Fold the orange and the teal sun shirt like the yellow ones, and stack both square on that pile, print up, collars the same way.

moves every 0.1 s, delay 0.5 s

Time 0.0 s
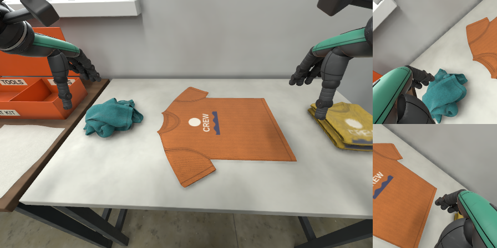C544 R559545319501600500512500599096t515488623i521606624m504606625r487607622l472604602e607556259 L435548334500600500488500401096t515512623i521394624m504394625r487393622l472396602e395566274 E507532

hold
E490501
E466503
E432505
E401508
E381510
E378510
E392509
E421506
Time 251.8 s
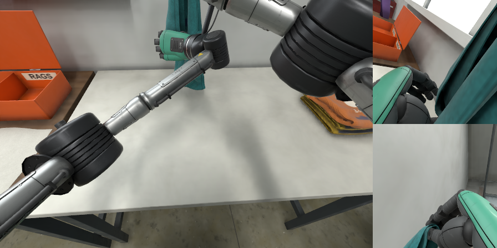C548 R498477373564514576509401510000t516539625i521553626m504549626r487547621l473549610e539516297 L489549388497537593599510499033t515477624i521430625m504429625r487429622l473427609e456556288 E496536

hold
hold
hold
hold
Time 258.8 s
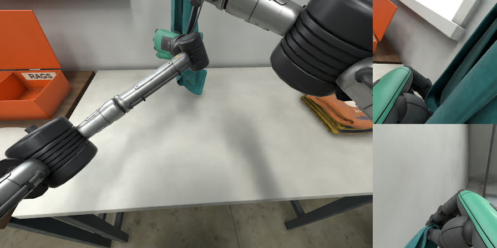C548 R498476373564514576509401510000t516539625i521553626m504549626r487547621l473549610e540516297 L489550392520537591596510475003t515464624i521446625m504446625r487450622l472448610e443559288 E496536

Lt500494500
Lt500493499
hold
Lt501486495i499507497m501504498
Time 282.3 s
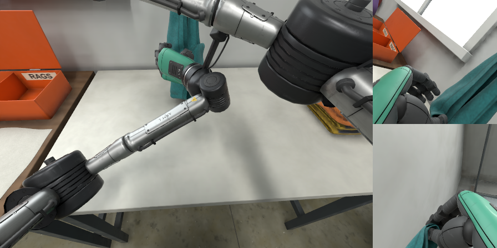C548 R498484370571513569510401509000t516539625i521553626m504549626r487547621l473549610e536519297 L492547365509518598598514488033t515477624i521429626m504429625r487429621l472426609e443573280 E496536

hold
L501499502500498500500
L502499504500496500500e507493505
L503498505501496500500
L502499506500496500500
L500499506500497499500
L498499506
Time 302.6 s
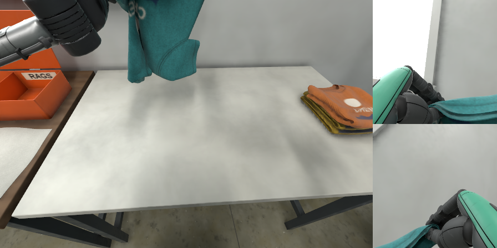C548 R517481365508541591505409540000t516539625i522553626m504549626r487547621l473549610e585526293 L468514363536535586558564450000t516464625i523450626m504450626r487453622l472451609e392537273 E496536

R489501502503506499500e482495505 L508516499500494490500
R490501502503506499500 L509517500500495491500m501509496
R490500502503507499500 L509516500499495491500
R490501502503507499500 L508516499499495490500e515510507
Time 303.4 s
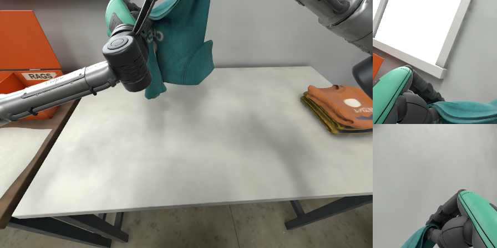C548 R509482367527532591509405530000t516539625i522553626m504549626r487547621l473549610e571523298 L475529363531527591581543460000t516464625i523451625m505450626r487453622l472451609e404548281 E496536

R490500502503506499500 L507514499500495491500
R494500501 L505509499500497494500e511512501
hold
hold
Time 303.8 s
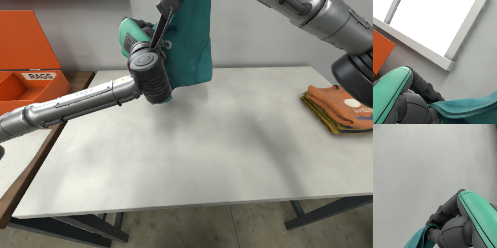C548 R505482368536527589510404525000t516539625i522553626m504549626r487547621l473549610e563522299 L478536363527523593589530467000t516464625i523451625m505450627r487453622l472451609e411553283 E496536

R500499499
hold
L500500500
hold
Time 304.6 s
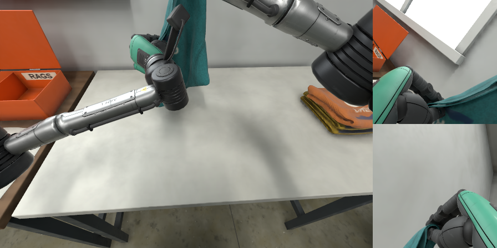C548 R502482368543524587511403521000t516539625i522553626m504549626r487547621l473549610e558521300 L480541363524521595594520471000t516464625i523451625m505450627r487453622l472451609e416557284 E496536

hold
hold
hold
hold
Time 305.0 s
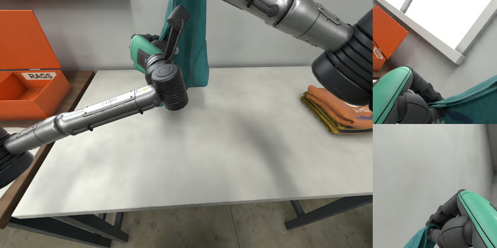C548 R502482368543524587511403521000t516539625i522553626m504549626r487547621l473549610e558521300 L480541363524521595594520471000t516464625i523451625m505450627r487453622l472451609e416557284 E496536

hold
hold
hold
hold
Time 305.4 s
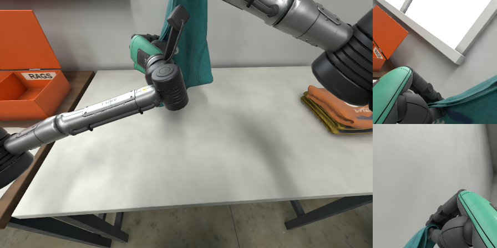C548 R502482368543524587511403521000t516539625i522553626m504549626r487547621l473549610e558521300 L480541363524521595594520471000t516464625i523451625m505450627r487453622l472451609e416557284 E496536

hold
hold
hold
hold
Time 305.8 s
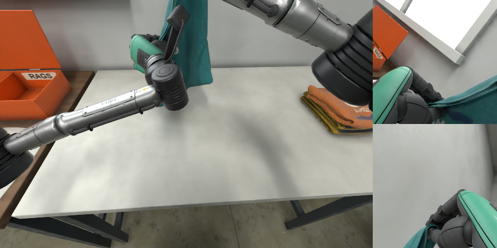C548 R502482368543524587511403521000t516539625i522553626m504549626r487547621l473549610e558521300 L480541363524521595594520471000t516464625i523451625m505450627r487453622l472451609e416557284 E496536

R498499499 L501501500501500499500
R496498499 L503502500503500498500e504509498
R494498499 L503502500503500498500e506513497
R494499499 L503502501503500498500e506512497
R495499499 L502502501503500498500e506510497
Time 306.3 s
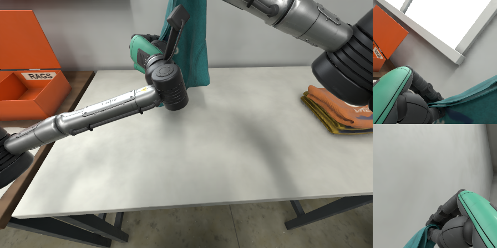C548 R502482368543524587511403521000t516539625i522553626m504549626r487547621l473549610e558521300 L480541363524521595594520471000t516464625i523451625m505450627r487453622l472451609e416557284 E496536

R495498499 L503502500504499499500e506510497
R495498499 L503502500504499498500
R495499499 L503503500503500498500e505509497
R497499499 Le503507497
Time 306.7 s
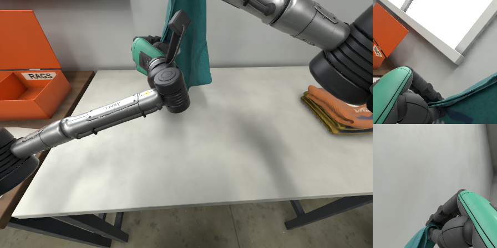C548 R500482368543524587511403521000t516539625i522553626m504549626r487547621l473549610e556521300 L481542363525517595594519472000t516464625i523451625m505450627r487453622l472451609e418561282 E496536

hold
hold
hold
hold
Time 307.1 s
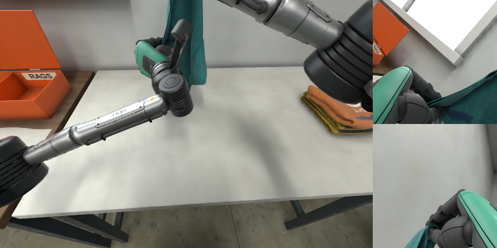C548 R498481368543524587511403521000t516539625i522553626m504549626r487547621l473549610e554520300 L483543364525512596595518474000t516464625i523451625m505450627r487453622l472451609e420565281 E496536

hold
hold
hold
Lt502474489m499508495r500499500
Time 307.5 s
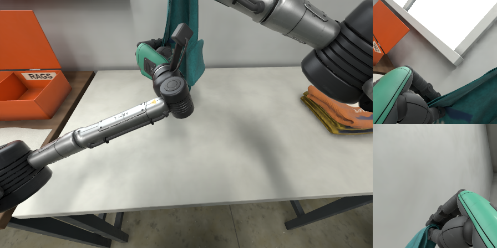C548 R498481368543524587511403521000t516539625i522553626m504549626r487547621l473549610e554520300 L483543364525511596595517473000t516464625i523451625m505450627r487453622l472451609e421566281 E496536

Lt501483494i498505498m499502497r500494500l499495500
Lt500496498i499494500m499493499r500490500l499486501
Lt500504499i499489501m500489499r500488500l500486500
Lt500506499i499486500m500488499r501492499l501491500
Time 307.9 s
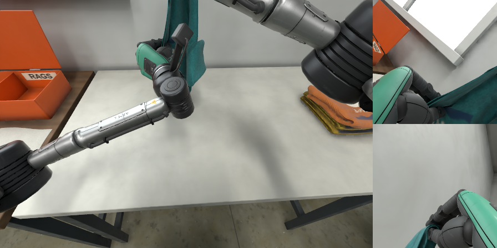C548 R498481368543524587511403521000t516539625i522553626m504549626r487547621l473549610e554520300 L483543364525511596595518473000t516464625i523451625m505450627r487453622l472451609e421566281 E496536

Lt500507500i499488499r500492500l501495499
Lt500503500i499495499m500497500
Li500500499
Li500502500
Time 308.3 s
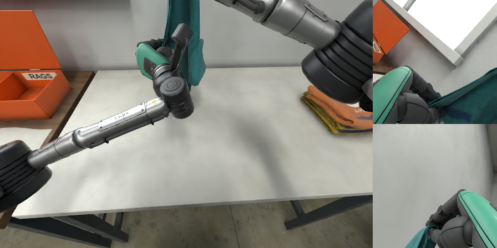C548 R498481368543524587511403521000t516539625i522553626m504549626r487547621l473549610e554520300 L483543364525511596595518473002t515463625i522447626m504446626r487447622l471443610e421566281 E496536

hold
hold
hold
hold
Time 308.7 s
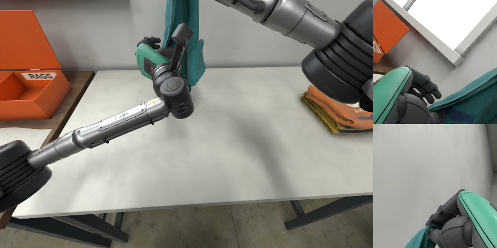C548 R498481368543524587511403521000t516539625i522553626m504549626r487547621l473549610e554520300 L483543364525511596595518473019t515470624i521435625m504436625r487437621l472435609e421566281 E496536

hold
hold
hold
hold
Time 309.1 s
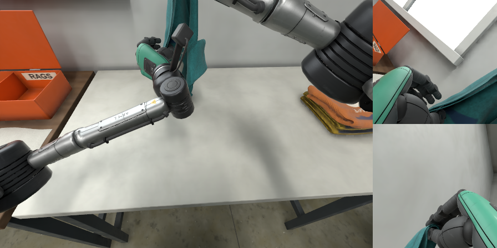C548 R498481368543524587511403521000t516539625i522553626m504549626r487547621l473549610e554520300 L483543364525511596595518473017t515469624i521437625m504437625r487437621l472435609e421566281 E496536

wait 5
L499499499
L497498498e500506497
L496497497e501509495
L496497497e500508495
L496497497
L496497498
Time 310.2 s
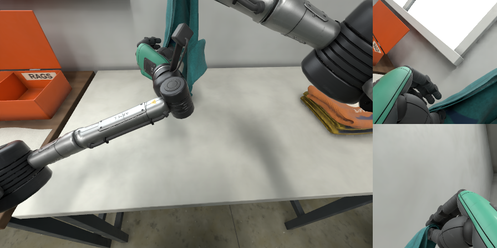C548 R498481368543524587511403521000t516539625i522553626m504549626r487547621l473549610e554520300 L483543363525511596595518473017t515469624i521437625m504437625r487437621l472435609e420566281 E496536

L496498498
L496498498
L496498497
L496497497
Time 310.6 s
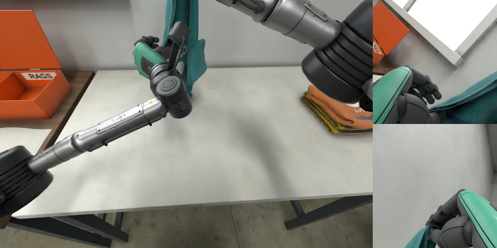C548 R498481368543524587511403521000t516539625i522553626m504549626r487547621l473549610e554520300 L481542362525511596595518473017t515469624i521437625m504437625r487437621l472435609e420569279 E496536

hold
hold
hold
hold
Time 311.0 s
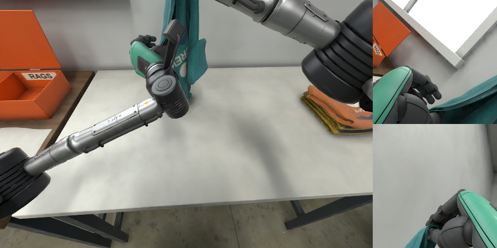C548 R498481368543524587511403521000t516539625i522553626m504549626r487547621l473549610e554520300 L480541362525511596595518473017t515469624i521437625m504437625r487437621l472435609e419569278 E496536

hold
hold
hold
hold
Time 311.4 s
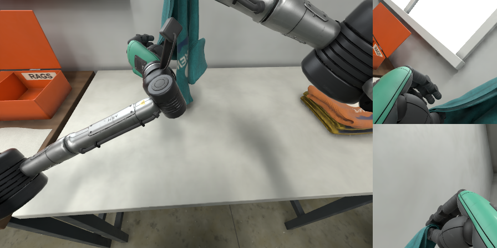C548 R498481368543524587511403521000t516539625i522553626m504549626r487547621l473549610e554520300 L479541361525511596595518473017t515469624i521437625m504437625r487437621l472435609e418569278 E496536

hold
hold
hold
hold
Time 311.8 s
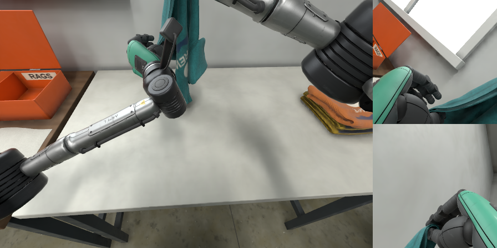C548 R498481368543524587511403521000t516539625i522553626m504549626r487547621l473549610e554520300 L479541361525511596595518474017t515469624i521437625m504437625r487437621l472435609e418569278 E496536

hold
hold
hold
hold
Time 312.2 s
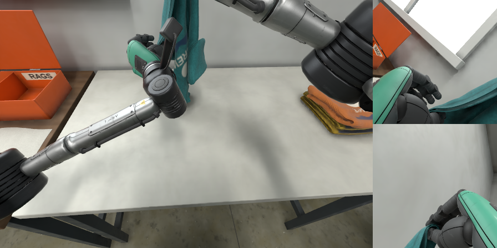C548 R498481368543524587511403521000t516539625i522553626m504549626r487547621l473549610e554520300 L479541361525511596595518474017t515469624i521437625m504437625r487437621l472435609e418569278 E496536

hold
Lt500496500i500504500m500504500r500505500l500505500
hold
Lt500496500i500504500m500505500r500505500l500505500
Lt500496500i500505500m500505500r500505500l501505500
Lt500496500m500505500r500505500l501505500
Lt500496500i500505500m500505500r500505500l500505500
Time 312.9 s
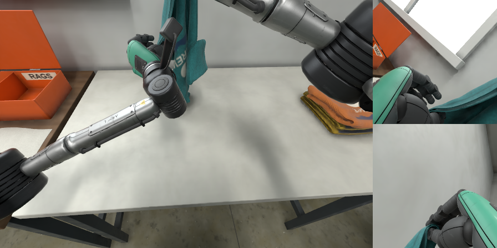C548 R498481368543524587511403521000t516539625i522553626m504549626r487547621l473549610e554520300 L479541361525511596595518474017t515469624i521437625m504437625r487437621l472435609e418569278 E496536

Lt500496500i500505500m500505500r500505500l500505500
Lt500496500i500505500m500505500r500505500l500505500
Lt500496500i500506499m500505500r500505500l500505500
Lt500494500i500506499m500505500r500504500
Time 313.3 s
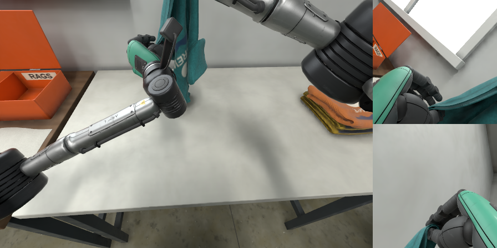C548 R498481368543524587511403521000t516539625i522553626m504549626r487547621l473549610e554520300 L479541361525511596595518474006t515464624i521443625m504443625r487443622l472442609e418569278 E496536

Lt500493499i500506498
Lt500492498m500502499
Lt501482494i499510497m501505497
Lt502475489i498514494m501508495
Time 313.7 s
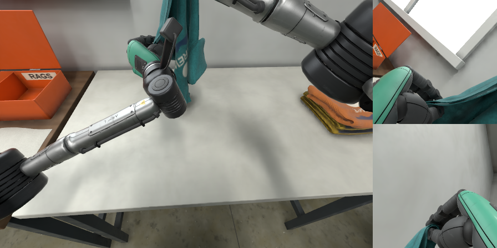C548 R498481368543524587511403521000t516539625i522553626m504549626r487547621l473549610e554520300 L479541361525511596595518474000t515462625i521447626m504449626r487450622l472448609e418569278 E496536

Lt502473488i497516494
hold
hold
hold
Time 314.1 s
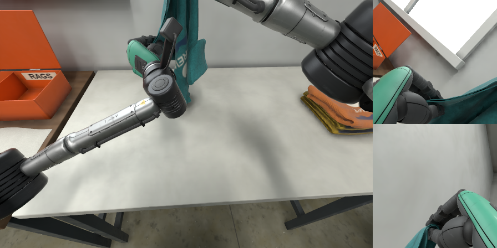C548 R498481368543524587511403521000t516539625i522553626m504549626r487547621l473549610e554520300 L479541361525511596595518474000t516461626i522448626m504450626r487453622l472451609e418569278 E496536

hold
hold
hold
hold
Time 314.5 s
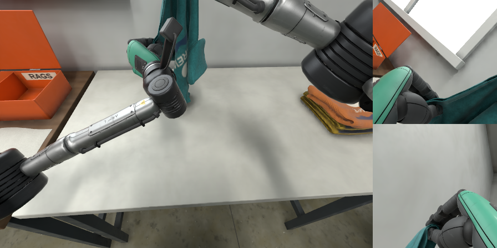C548 R498481368543524587511403521000t516539625i522553626m504549626r487547621l473549610e554520300 L479541361525511596595518474000t513460625i516448626m503451626r487453622l472451609e418569278 E496536

hold
R506499498498498501500 L498494499500502504500
R512499497497496501500 L495487499499504508500
R515499497497494501500 L495484499499504509500
R515499497496494501500e523501498 L495485499499504509500
R514499497496494501500 L495485500500505510500
R514498496497494501500 L494485500500505510500
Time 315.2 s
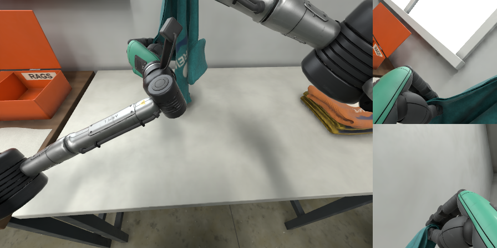C548 R498481368542524587511403522000t516539625i522553626m504549626r487547621l473549610e555521300 L479541361525511596595518473000t513460625i517448626m503451626r487453622l472451609e417568278 E496536

R514499496497494501500 L494484499499504509500e485486499
R514499496496494501500 L495484499499504509500
R514499497496494501500 L495484499499505510500
R514499497496495501500 L495485500499505510500
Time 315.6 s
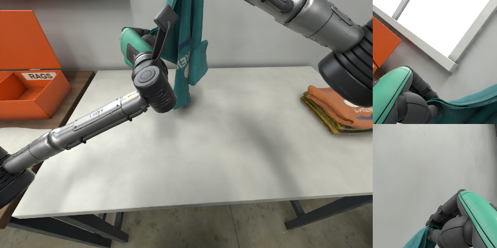C548 R504482367534530589511405528000t516539625i522553626m504549626r487547621l473549610e564522299 L477535361529516594589530467000t513460625i517448626m503451626r487453622l472451609e411564278 E496536

R514499497497494501500 L495485500499504509500
R514499497497494501500 L495485500499504509500
R515499497496494501500 L495484499500505510500
R514499497496494501500e519501492 L494485499500505510500e486485495
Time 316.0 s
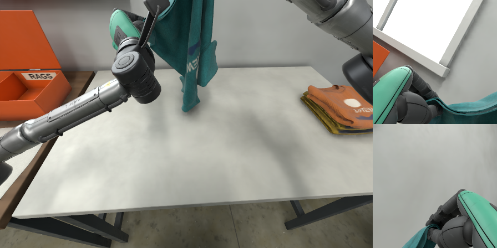C548 R509482365525535590509406534000t516539625i522553626m504549626r487547621l473549610e573524297 L474528361533522592582542461000t513460625i517448626m503451626r487453622l472451609e405559277 E496536

R514499497496494501500 L494485499499504509500e487484496
R514499496497494501500 L495485499499504509500
R514499497497494501500 L495484500499505510500
R514499497496495501500 L496484500499505510500
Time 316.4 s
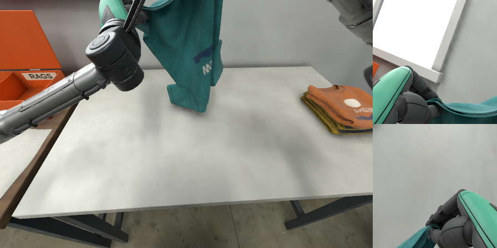C548 R515482364517540590507408540000t516539625i522553626m504549626r487547621l473549610e581526295 L472522361535528589572553455000t513460625i517448626m503451626r487453622l472451609e400554276 E496536

R512499497496495501500 L499484499499504509500
R510499497497495501500 L502484498499504509500
R510500497497495501500 L503483498499505510500
R510500497497495501500 L504484499499505510500
